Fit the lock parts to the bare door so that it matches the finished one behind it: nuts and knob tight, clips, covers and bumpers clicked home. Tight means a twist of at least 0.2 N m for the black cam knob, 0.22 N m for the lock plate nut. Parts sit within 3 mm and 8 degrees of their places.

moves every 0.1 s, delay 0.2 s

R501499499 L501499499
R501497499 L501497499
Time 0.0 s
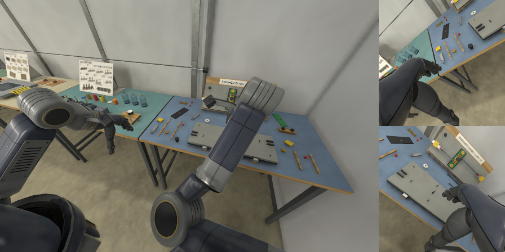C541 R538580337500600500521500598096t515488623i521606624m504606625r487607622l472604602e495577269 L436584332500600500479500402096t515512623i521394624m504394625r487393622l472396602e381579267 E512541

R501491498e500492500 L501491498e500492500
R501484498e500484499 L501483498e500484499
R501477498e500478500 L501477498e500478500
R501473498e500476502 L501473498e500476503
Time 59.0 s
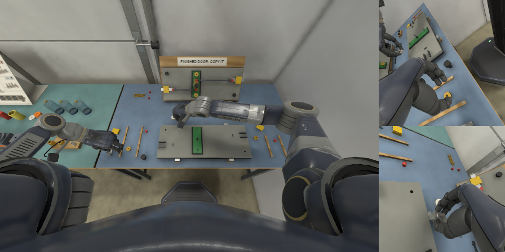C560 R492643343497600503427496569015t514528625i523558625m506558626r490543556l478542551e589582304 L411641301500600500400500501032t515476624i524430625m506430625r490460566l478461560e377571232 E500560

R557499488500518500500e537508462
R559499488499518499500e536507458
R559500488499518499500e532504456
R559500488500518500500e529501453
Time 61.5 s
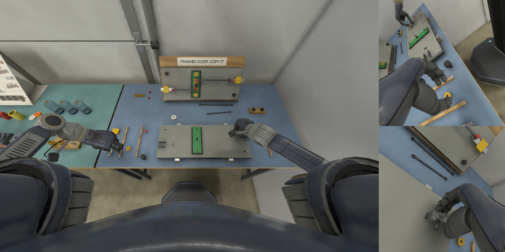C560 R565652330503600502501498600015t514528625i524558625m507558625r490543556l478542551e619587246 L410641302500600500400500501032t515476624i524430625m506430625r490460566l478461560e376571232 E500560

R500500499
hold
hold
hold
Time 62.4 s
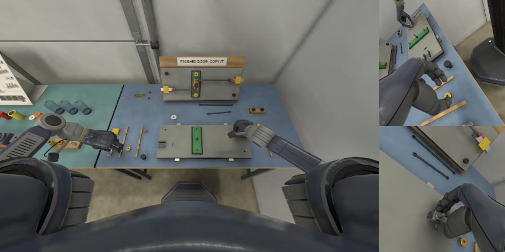C560 R565655329503600502501498600015t515528625i524558625m507558625r490543556l478542551e618589246 L410641302500600500400500501032t515476624i524430625m506430625r490460566l478461560e376571232 E500560

Rt501515496i499495498m499492496
Rt500505499i500498500m499497499
Rt500499500i500501500m500501500
Rt500498500i500502500m500502500
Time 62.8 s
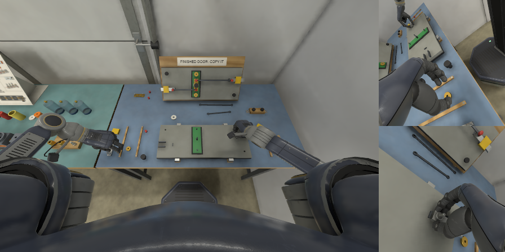C560 R565655329503600502501498600015t515528625i524558625m507558625r490543556l478542551e618589246 L410641302500600500400500501032t515476624i524430625m506430625r490460566l478461560e376571232 E500560

Rt500497500i500503500m501503500
Rt500496500i500504500m500504500
Rt500496499i500508500m500508500r500498503l501498503
Rt500500499m499507500r500497504l501497504
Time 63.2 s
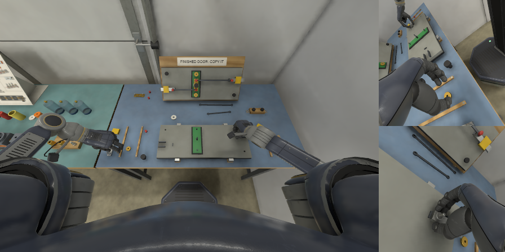C560 R565655329503600502501498600022t514524625i524561625m508561625r490543556l478542551e618589246 L410641302500600500400500501032t515476624i524430625m506430625r490460566l478461560e376571232 E500560

Rr500499505l500498504
Rr500499503l501498504
Rt500502500r500500502
Rr500500502l501499503
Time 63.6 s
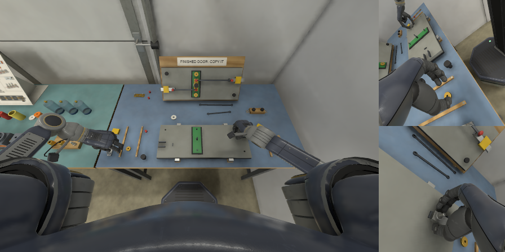C560 R565655329503600502501498600029t515524624i524568625m507568625r490541561l478539555e618589246 L410641302500600500400500501032t515476624i524430625m506430625r490460566l478461560e376571232 E500560

R501499499r500500502
R501497499r500500502
R500494499r500500502l500500501
R500488499r500500502
R501483499r500500502l500501501
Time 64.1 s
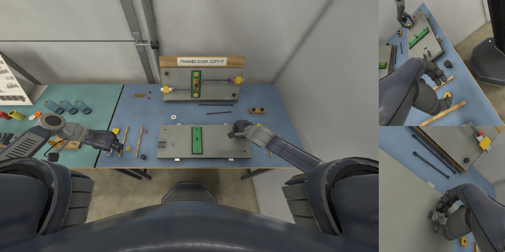C560 R565654329503600502501498600028t515525624i524568625m507568625r490540564l479538558e618588246 L410641302500600500400500501032t515476624i524430625m506430625r490460566l478461560e376571232 E500560

R500480499
R500481499
R500488499
Re502496502
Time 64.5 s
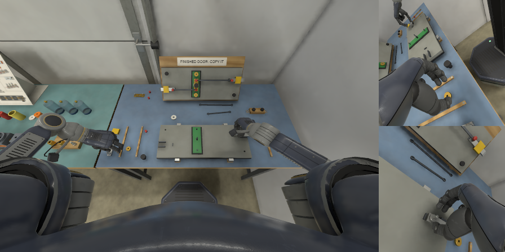C560 R565647329503600502501498600028t515525624i524568625m507568625r490540566l479539559e620585246 L410641302500600500400500501032t515476624i524430625m506430625r490460566l478461560e376571232 E500560

hold
hold
hold
hold
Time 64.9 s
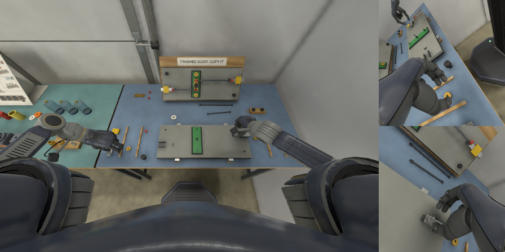C560 R565645329503600502501498600028t515525624i524568625m507568625r490541566l479539559e620584247 L410641302500600500400500501032t515476624i524430625m506430625r490460566l478461560e376572232 E500560

Re497507496
Re491518489
Re486526484
Re482528483
Re480527484
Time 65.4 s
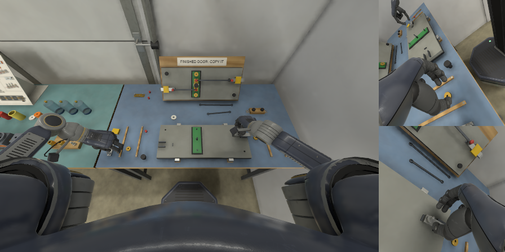C560 R565645329503600502501498600028t515525624i524568625m507568625r490541566l479539559e617590243 L410641302500600500400500501032t515476624i524430625m506430625r490460566l478461560e376572232 E500560

Re481524487
R501500500
hold
hold
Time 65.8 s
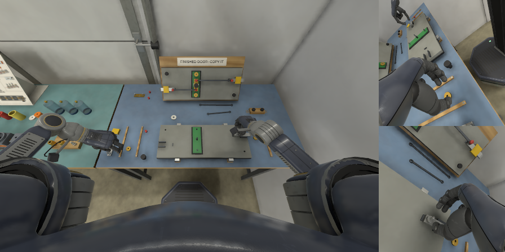C560 R565645330503600502501498600028t515525624i524568625m507568625r490541566l479539559e610600238 L410641302500600500400500501032t515476624i524430625m506430625r490460566l478461560e376572233 E500560

hold
R510500502500494500500t500491500i500509500m500509500
R520500505500488500500t500488500i500512500m500512500
R528500509500483501500
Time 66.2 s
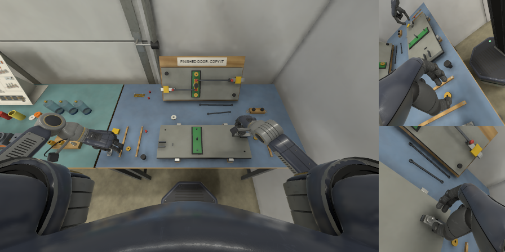C560 R566645330503600502499498600028t515525624i524568625m507569625r490541566l479539559e611597238 L410641302500600500400500501032t515476624i524430625m506430625r490460566l478461560e376571232 E500560

R532500511499480501500
R535499512499479501500e523454513
R536499513500479501500e513470510
R535499513500479500500e505487510
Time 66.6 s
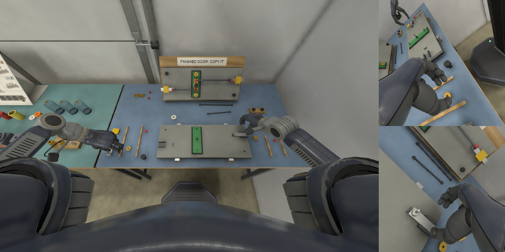C560 R578646334502600501473500596051t515514624i524580625m507580625r490541566l479539559e622579241 L410641302500600500400500501032t515476624i524430625m506430625r490460566l478461560e376571233 E500560

R535501513500478500500
R536504513499477501500
R536507513499476501500
R532513512500478501500
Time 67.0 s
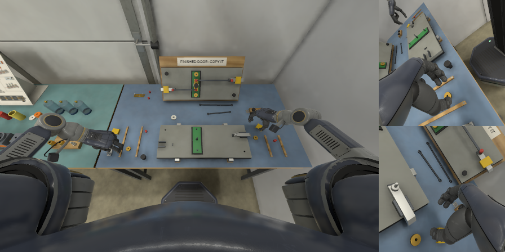C560 R594646340501600500443500582052t515514624i524580625m507580625r490541566l479539559e623578247 L410641302500600500400500501032t515476624i524430625m506430625r490460566l478461560e376572232 E500560

R525520509500483501500
R514523504500490500500
R505522500e494508511
R501514498e497504505
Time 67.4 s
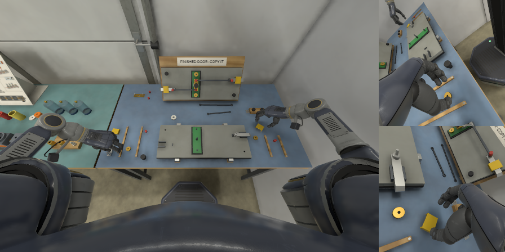C560 R607653345499600500422499563052t515514624i524580625m507580625r490541566l479539559e619583259 L410641301500600500400500501032t515476624i524430625m506430625r490460566l478461560e376572232 E500560

Re500500502
R500500499
hold
hold
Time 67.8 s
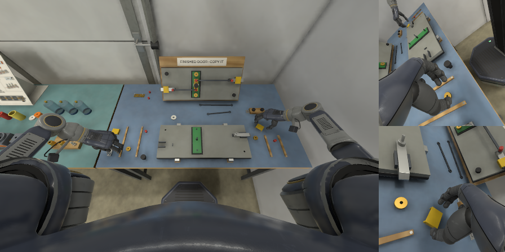C560 R607658345500600500421500562052t515514624i524580625m507580625r490541566l479539559e619584260 L410641301500600500400500501032t515476624i524430625m506430625r490460566l478461560e376572232 E500560

R500503499500501500500
R499507499501502500500
R499509499
R500509499
